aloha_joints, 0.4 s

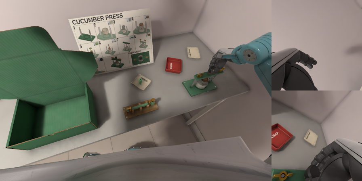R joints 12 53 1 120 34 -87 45, 454 -418 151, 2 2 -100, 91 -41 0, 27, tips 15 24 124, 21 65 126, 4 66 125. L joints 111 12 -45 78 47 -94 35, 580 61 601, 42 -11 -90, -87 22 -44, 96, tips 15 12 123, 21 -106 124, 4 -106 125. Torso joints 340. Base. Camera 125 -8 561, 52 -6 -85, -12 -99 0
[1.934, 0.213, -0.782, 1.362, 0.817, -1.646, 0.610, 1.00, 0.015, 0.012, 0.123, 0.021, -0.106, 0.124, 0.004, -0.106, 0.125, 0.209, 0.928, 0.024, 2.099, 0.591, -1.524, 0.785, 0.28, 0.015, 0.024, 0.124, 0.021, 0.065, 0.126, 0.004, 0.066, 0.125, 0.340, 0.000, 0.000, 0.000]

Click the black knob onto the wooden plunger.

[1.934, 0.213, -0.782, 1.362, 0.817, -1.646, 0.610, 1.00, 0.015, 0.012, 0.123, 0.021, -0.106, 0.124, 0.004, -0.106, 0.125, 0.203, 0.925, 0.022, 2.095, 0.585, -1.516, 0.785, 0.12, 0.016, 0.038, 0.121, 0.021, 0.056, 0.123, 0.004, 0.062, 0.124, 0.340, 0.000, 0.000, -0.001]
